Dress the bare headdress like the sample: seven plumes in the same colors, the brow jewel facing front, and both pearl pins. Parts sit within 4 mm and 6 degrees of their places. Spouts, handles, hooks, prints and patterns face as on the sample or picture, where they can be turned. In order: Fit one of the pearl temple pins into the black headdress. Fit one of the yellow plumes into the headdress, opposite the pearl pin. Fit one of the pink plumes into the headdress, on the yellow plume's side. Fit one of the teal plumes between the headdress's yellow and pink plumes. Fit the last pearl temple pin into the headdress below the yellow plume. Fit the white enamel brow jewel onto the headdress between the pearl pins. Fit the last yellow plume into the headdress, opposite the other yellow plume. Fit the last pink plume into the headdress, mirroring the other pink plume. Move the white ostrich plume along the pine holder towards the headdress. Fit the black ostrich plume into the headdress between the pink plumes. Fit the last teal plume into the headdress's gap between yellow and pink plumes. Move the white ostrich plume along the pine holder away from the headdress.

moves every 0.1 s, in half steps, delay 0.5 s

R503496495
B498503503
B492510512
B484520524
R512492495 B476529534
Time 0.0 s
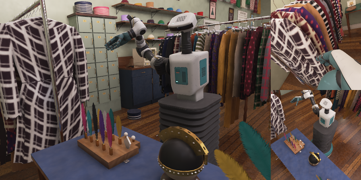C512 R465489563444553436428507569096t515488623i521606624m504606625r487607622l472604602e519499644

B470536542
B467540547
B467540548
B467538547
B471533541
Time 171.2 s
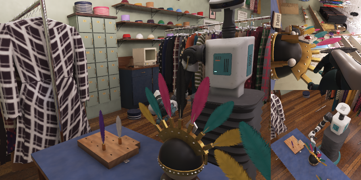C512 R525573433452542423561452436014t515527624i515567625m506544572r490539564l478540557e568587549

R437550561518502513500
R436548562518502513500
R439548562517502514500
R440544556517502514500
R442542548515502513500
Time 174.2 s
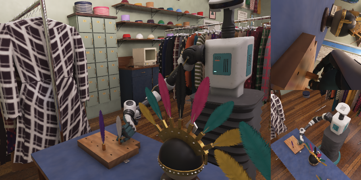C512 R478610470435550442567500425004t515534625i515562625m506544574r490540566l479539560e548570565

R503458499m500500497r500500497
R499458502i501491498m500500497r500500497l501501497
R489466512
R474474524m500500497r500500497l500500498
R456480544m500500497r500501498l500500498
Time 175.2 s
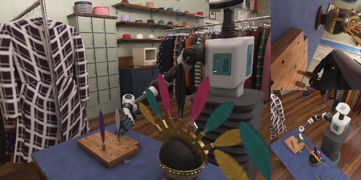C512 R475601472436550442567500426000t515537625i516560626m506544568r490540560l479540555e543562571

R481512526
R493518512
R501514503
R503504499
hold
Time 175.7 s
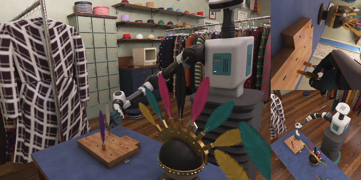C512 R460599489436550442567500426000t515537625i516560626m506544564r490541558l479541553e538555573

hold
R497498501498498496500
R495502501495496493500
R497502501497498494500
R501502498
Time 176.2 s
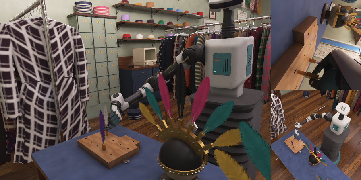C512 R458603492435550442567500426000t515537625i516559626m506544564r490542558l478541552e538557571

R504504498
R503506499
R503504499
hold
hold
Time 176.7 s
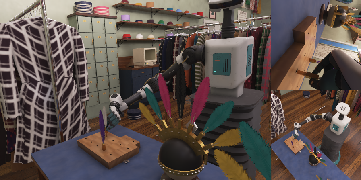C512 R457604492438551440568496427000t515537625i516559626m506544564r490542558l478541552e537559569

hold
R503500499
R503506499
R503510499
R501510498
R503510499
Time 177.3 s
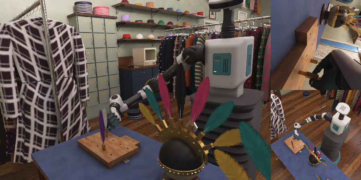C512 R457605492438551440568496427000t515537625i516559626m506544564r490542558l478541552e538560568

R503508499
R503506499
R503504499498500499500
R503502499
hold
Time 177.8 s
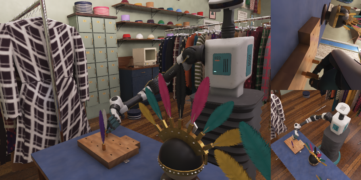C512 R457608492438551440568496427000t515537625i516559626m506544564r490542558l478541552e538562566

R500498500
Rt502508497r500501499
hold
hold
Rt501504499i501495499
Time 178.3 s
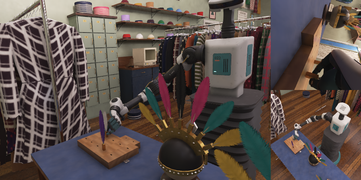C512 R457610492438551440568495427000t515537625i516559626m506544564r490542558l478541552e538563565

Rt499500500i500501500r500499500
Rt500498500i500502500
R503496499t500496500i500504500
R510490506t500489500i499510499m500500502r500500502l500500502
R518484513
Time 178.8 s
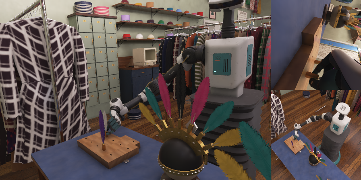C512 R457610492438551440568495427000t515537624i516559626m506544564r490542557l478541552e538563564

R522480517t500493500i499504500m500499507r500499506l500499505
R525480517504500498500r500500504
R529480505508498491500i500498500m500498504r500500504l500500503
R535478492513498485500m500500502r500500502l500500502
R539476481518498480500m500500502r500500502
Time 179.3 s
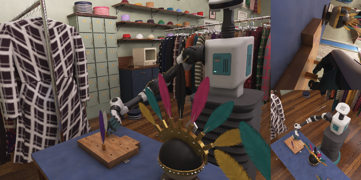C512 R458609493438551440568495427011t515529625i515567626m506544565r490541558l478541553e539563566

R543476474520498477500
R542474471521500475500m500501502r500500502
R542474471523500476500r500499501l501499501
R542476476522500478500
R541478477518500480500
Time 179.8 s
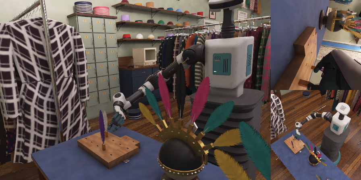C512 R466605494443560443568495427015t515525625i515568625m507542572r490541564l478540558e539554575

R536478482514502483500
R530482485512502486500
R522486490510500490500
R517490491506500494500
R509492496502500497500
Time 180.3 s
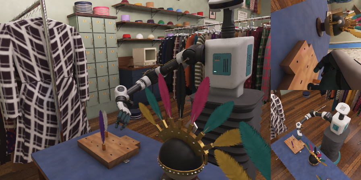C512 R477600488458579457567495426016t515525625i515568625m507543574r490540566l479539559e534546577

hold
hold
hold
hold
hold
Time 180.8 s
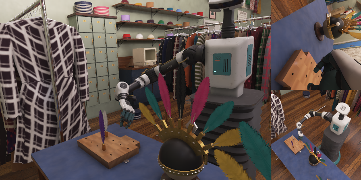C512 R483597485465587464566496425016t515525625i515568625m507543574r490540566l479539559e532544576

hold
hold
hold
hold
hold
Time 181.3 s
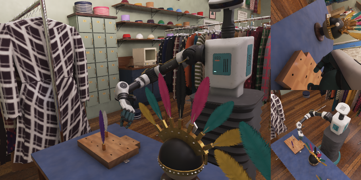C512 R483597485466587464566495425016t515525625i515568625m507543574r490540566l479539559e532544576

hold
hold
hold
hold
hold
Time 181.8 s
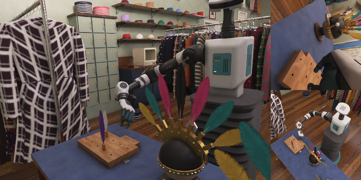C512 R483597485466587464566495425016t515525625i515568625m507543574r490540566l479539559e532544576

done
